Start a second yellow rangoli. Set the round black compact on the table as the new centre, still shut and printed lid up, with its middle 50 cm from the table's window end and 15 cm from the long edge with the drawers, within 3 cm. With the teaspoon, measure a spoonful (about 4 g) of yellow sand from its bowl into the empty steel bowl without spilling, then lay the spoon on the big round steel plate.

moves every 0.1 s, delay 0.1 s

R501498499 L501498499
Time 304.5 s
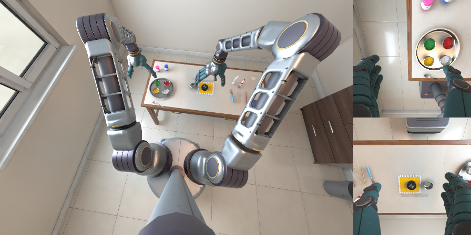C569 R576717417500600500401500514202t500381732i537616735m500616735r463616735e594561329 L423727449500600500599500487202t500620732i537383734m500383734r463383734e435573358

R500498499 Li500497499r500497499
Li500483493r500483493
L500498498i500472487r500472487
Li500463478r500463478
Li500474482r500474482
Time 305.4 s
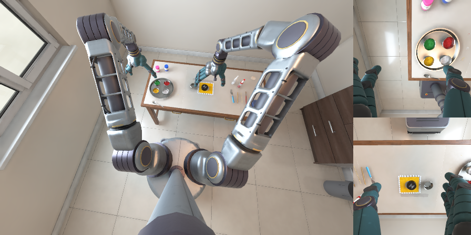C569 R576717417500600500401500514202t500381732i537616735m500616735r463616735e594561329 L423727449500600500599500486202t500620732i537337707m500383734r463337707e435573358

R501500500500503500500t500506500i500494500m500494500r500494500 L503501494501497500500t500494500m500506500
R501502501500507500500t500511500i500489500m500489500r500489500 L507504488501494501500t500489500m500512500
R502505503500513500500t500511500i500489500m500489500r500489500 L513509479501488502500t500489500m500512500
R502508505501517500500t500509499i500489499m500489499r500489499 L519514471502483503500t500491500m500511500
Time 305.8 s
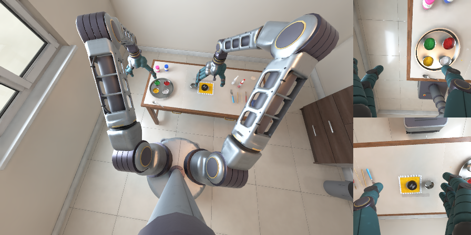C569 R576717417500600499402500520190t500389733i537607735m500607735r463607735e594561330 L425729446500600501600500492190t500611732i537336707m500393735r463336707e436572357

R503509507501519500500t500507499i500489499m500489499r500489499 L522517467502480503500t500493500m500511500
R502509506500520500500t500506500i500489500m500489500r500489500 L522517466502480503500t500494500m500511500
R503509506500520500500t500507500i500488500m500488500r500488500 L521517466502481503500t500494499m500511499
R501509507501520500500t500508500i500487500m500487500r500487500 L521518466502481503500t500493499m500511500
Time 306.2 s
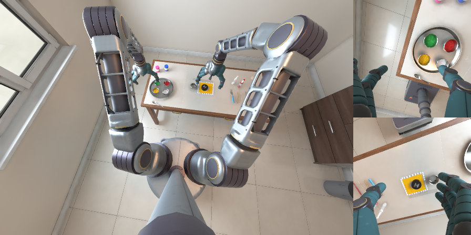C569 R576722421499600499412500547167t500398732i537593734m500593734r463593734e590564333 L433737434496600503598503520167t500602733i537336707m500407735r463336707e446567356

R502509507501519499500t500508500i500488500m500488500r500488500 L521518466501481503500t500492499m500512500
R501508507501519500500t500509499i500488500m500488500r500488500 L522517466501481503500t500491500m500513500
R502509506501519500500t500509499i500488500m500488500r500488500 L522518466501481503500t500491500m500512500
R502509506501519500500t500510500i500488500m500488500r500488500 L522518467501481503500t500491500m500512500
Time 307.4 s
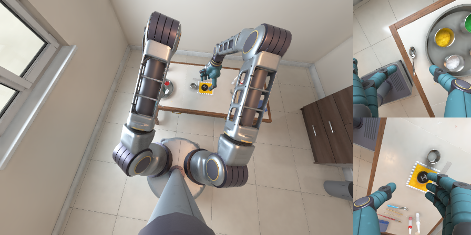C569 R578735430500600499478501597097t500434732i537559734m500559734r463559734e579574344 L457761395482598503550507587105t500570732i537336707m500437734r463336707e492571353

R502509507501519499500t500502500i500499500m500499500r500499500 L505503492t500499500i500499500m500501500r500499500
R500508507501519500500t500505500 L501500497499499500500t500496500i500500501m500503500r500500501
R501508507501520500500t500504500i500499500m500499500r500499500 Lt500498500i500499499m500495501r500499499
R501508507501520500500t500513498i500494499m500494499r500494499
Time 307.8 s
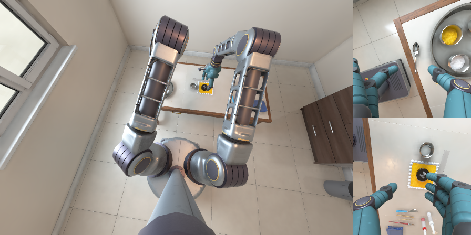C569 R579739433500600499506501600092t500437732i537557734m500557734r463557734e576578347 L459762392480598502545507589097t500566732i537337708m500441734r463337708e498573352

R501509506501520499500t500502500i500500501m500500501r500500501
R501509506501519499500i500503500m500503500r500503500
R501509507501519500500
R501509507501519500500i500502500m500502500r500502500
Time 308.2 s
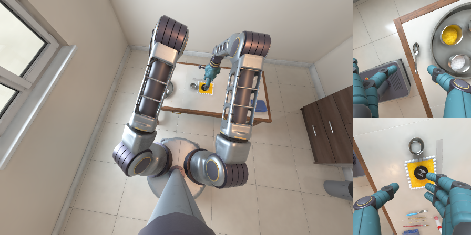C569 R579743436500600500534500594088t500441732i537557735m500557735r463557735e572583350 L459762392481598502545507589099t500566732i537336707m500438735r463336707e498573352

R502509507501520500500
R501509506501520500500
R501508506501520500500
R501509507501518499500
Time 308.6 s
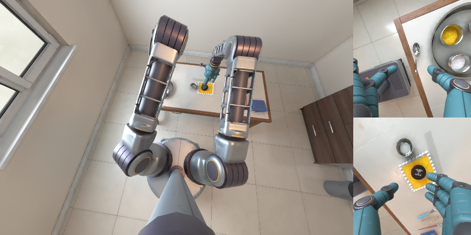C569 R580748439500600500559501581090t500440732i537558735m500558735r463558735e569588353 L459762392481598502545507589099t500566732i537336707m500438735r463336707e498573352

R501511508501515499500
R502515508500511500500
R502519508501506500500
R502522509
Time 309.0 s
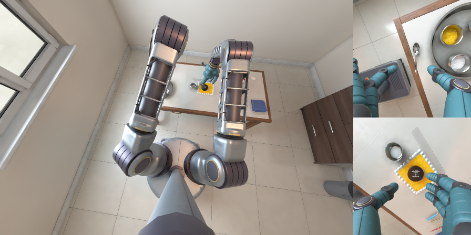C569 R581753443500600499574501567090t500440732i537558735m500558735r463558735e567595356 L459762392481598502545507589099t500566732i537336707m500438735r463336707e498573352

R501523509
R502522509
R502517507
R501511504
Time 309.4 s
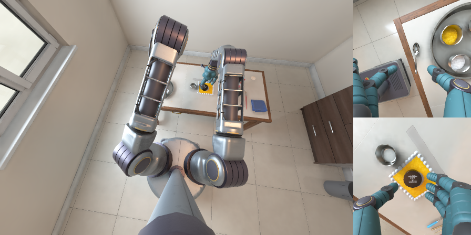C569 R582763447500600499575501567090t500440732i537558735m500558735r463558735e567606359 L459762392481598502545507589099t500566732i537336707m500438735r463336707e498573352

R500504501
hold
hold
R500498499500500500500
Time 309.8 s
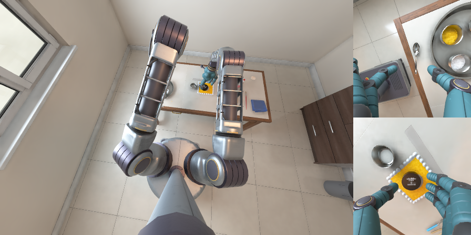C569 R582765448500600500574500567090t500440732i537558735m500558735r463558735e567609360 L459762392481598502545507589099t500566732i537336707m500438735r463336707e498573352

hold
hold
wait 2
L500498499
R500496498 L500497499
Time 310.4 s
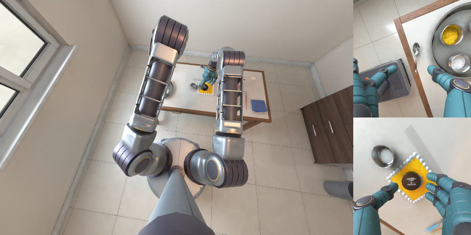C569 R582766448500600500574500567090t500440732i537558735m500558735r463558735e567609360 L459762392481598502545507589099t500566732i537336707m500438735r463336707e498573352

L500497498
hold
hold
R499498499
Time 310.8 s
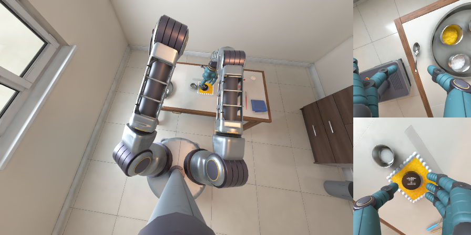C569 R582765448500600500574500567090t500440732i537558735m500558735r463558735e567609360 L459762392481598502545507589099t500566732i537336707m500438735r463336707e498573351

hold
R498503499t500505500i500495500m500495500r500495500
R496518500t500510500i500490500m500490500r500490500
R495527500t500512500i500488500m500488500r500488500
R496520499t500512500i500488500m500488500r500488500 L500499500
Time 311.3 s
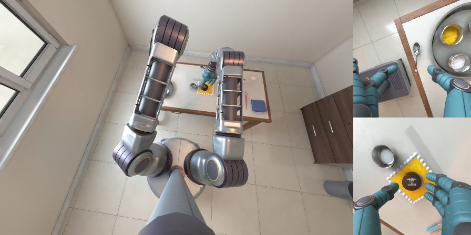C569 R581767448500600500574500567082t500443732i537554735m500554735r463554735e567611361 L459762392481598502545507589099t500566732i537336707m500438735r463336707e498573352

Rt500512500i500488500m500488500r500488500
Rt500503499i500500499m500498499r500500499
Rt500506498i500502499m500495498r500502499
Rt500510497i500501499m500492497r500501499
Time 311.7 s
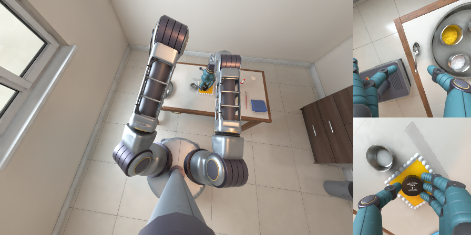C569 R580773448500600500574500567070t500451733i537541735m500549736r463541735e566615361 L459762392481598502545507589099t500566732i537336707m500438735r463336707e498573351

R500499500
Rt500512497i500495499m500488498r500495499
Rm500487498
Rt500510498m500486498
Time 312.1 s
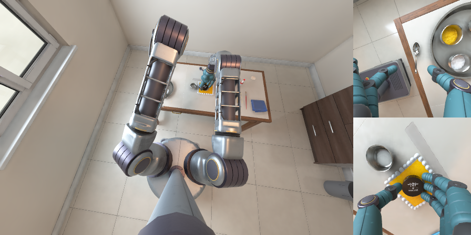C569 R580773448500600500574500567069t500453731i537542734m500551735r463542734e566615361 L459762392481598502545507589099t500566732i537336707m500438735r463336707e498573351

Rt500510498i500498500r500498500
R499495499m500485497 Lt500494500m500506500
R499491499 Lt500489500m500511500
R498483498 Lt500488500m500512500
